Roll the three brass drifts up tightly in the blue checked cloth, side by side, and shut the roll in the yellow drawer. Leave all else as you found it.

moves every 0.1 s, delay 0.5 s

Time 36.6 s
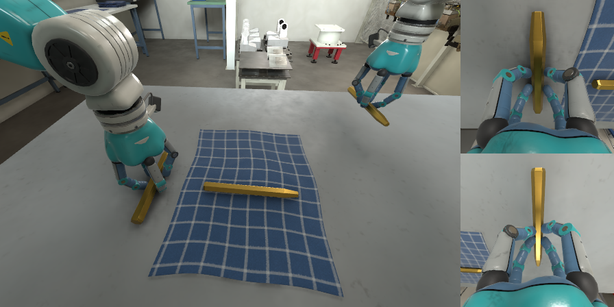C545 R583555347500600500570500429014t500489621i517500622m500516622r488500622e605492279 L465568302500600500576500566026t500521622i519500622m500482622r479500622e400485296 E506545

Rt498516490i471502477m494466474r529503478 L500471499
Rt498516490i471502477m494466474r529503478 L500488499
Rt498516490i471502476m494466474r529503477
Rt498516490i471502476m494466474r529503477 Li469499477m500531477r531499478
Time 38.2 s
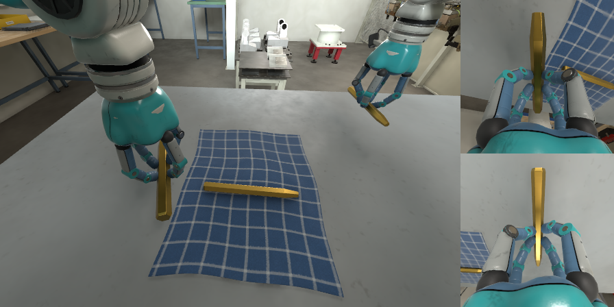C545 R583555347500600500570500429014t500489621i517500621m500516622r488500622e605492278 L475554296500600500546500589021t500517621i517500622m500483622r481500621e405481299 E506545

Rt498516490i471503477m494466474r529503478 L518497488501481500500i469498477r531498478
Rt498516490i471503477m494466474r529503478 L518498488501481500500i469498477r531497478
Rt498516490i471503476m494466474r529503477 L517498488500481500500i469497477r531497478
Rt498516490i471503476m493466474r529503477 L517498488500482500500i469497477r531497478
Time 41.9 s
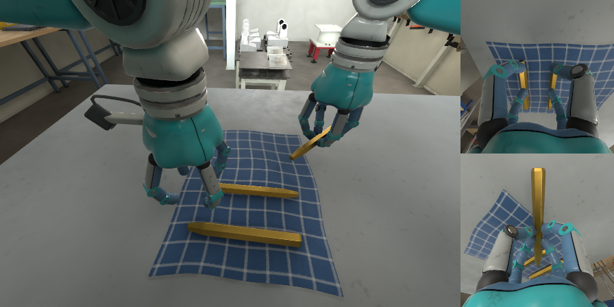C545 R542555314500600500487500401014t500489621i517500621m500516622r488500622e601508272 L487553290500600500437500578054t500534623i534500623m500466623r467500623e415494298 E506545

R470498476500519500500t497516490i472503477m492467474r528503479e483495509 L462498530
R471498476500519500500t497516490i472503477m492466474r528503479e481496508 L462498530
R472500477499518500500t497516490i472503477m492466473r528503478e479504502 L465497527
R476508480499515500500t497515490i472503477m492467474r528503478 L479498516
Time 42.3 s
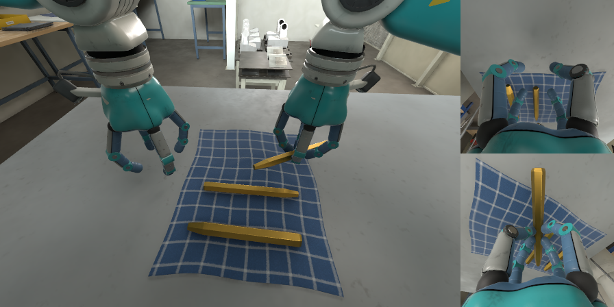C545 R529555304500600500460500408014t500489622i517500621m500516622r488500622e595510274 L470552303500600500437500578055t500534623i534500623m500466623r466500623e399488295 E506545

R481516484500512500500t497515491i472503477m492467474r528503479
R490524490500507500500t497515491i472503477m492467474r528503478 L500498500
R497526497t497515491i472503477m492466473r529503478 L500498499
R500516499t497515491i472503477m492466473r529503478
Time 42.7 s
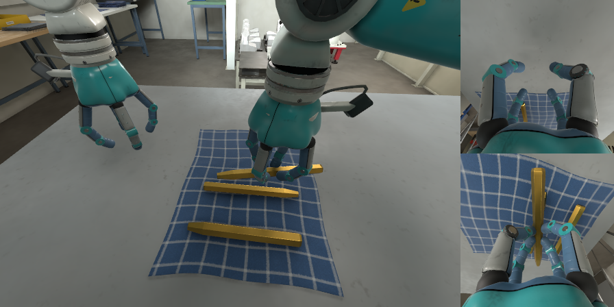C545 R516555293500600500435500424014t500489622i517500621m500516622r488500622e587509277 L453552316500600500437500578055t500534623i534500623m500466623r466500623e388482289 E506545

R500504499t497515491i472503477m492467474r528503478
Rt497515491i472503477m492467474r528503479
Rt497515491i472503477m492467474r528503479
Rt497515491i472503477m492466474r529503478
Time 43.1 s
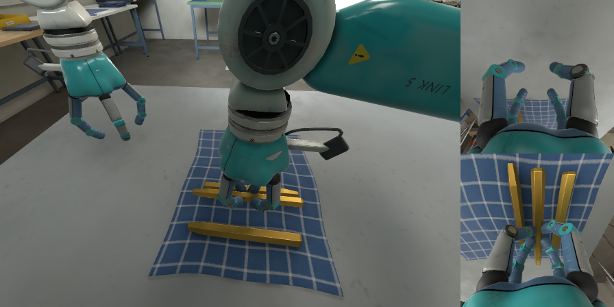C545 R508562287500600500423500437014t500489621i517500621m500516622r488500622e579515274 L447552321500600500437500578055t500534623i534500623m500466623r466500623e385481288 E506545

R501501499t498515491i472503477m492466474r529503478
R502505499t498512493i478502484m496471480r523502484
R501504499t499504498i492501496m497490495r508501496
R500500499t500499500i501500500m500501500r499500500
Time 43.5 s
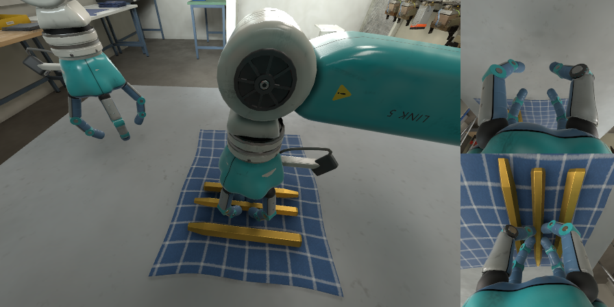C545 R508567286500600500423500436014t500489621i517500621m500516622r488500622e579517273 L447552321500600500437500578055t500534623i534500623m500466623r466500623e385481288 E506545

Rt500498500i502500500m500502500r498500500
Rt500497500i503500500m500503500r497500500
Rt500496500i504500500m500504500r496500500
Rt500489501i510500501m500509501r488500501
Rt500489501i511500502m500510501r488500501
